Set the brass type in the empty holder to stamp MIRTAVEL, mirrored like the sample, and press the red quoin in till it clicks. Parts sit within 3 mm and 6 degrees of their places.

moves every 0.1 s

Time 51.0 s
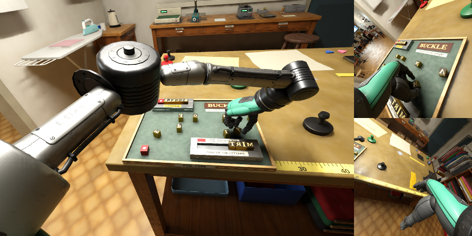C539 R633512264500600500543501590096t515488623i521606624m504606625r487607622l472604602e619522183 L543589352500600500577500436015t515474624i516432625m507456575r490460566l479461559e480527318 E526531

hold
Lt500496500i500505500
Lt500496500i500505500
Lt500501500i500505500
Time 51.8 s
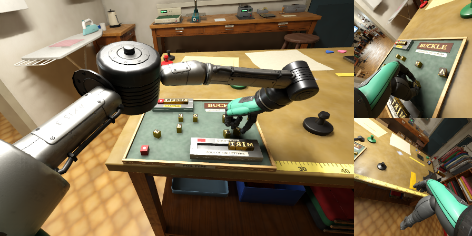C539 R633512264500600500543501590096t515488623i521606624m504606625r487607622l472604602e619522183 L543589352500600500577500436007t515470624i516439625m507456572r490460564l479461557e480527318 E526531

L500492499i502516494m500500497r500500497l501500498
L499485499m500500497r500500497l500500498
L499479499500501500500m500500497r500500497l500500498
L497478496499506499500
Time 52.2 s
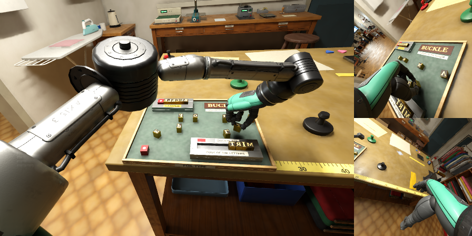C539 R633512264500600500543501590096t515488623i521606624m504606625r487607622l472604602e619522183 L542585352500600500577500436007t515469624i515439625m507456569r490460561l479461555e479524318 E526531

L494482492498513498500m500500497r500499497l500499498e479484506
L489488488496521497500e468477507
L485495484494529496500m500500497l500499498e457480508
L483498481492534495500m500500497r499499499e451489508
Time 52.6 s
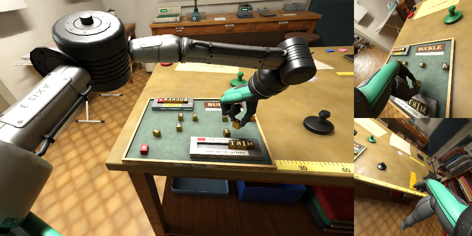C539 R633511264499600500543501590096t515488623i521606624m504606625r487607622l472604602e619522183 L538578346504600494554493416007t515469624i515439625m507456565r491459558l479460552e465516321 E526531

L482500480491537496500
L483501480491536498500
L486502482492532499500m500499499r500499499l500499499
L490501487493525499500
